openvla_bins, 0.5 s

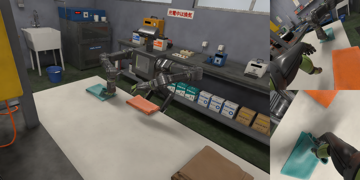R -225 9 1411, -55 30 78, 41 91 -6, 1, tips 18 42 123, 21 59 126, 4 57 126, -13 50 122, -27 51 110. L 27 29 1181, -27 71 65, 90 43 -10, 67, tips 15 -6 124, 21 -88 125, 4 -88 125, -13 -88 122, -27 -87 110. Base. Camera 1549, 8 -88 -47

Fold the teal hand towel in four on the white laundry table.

123 137 126 128 128 128 0 123 94 149 130 148 138 128 139 134 128 134 128 128 133 128 128 128 128 128 128 128 179 128 128 128 128 128 128 128 128 128 128 128 128 128 128 128 128 128 128
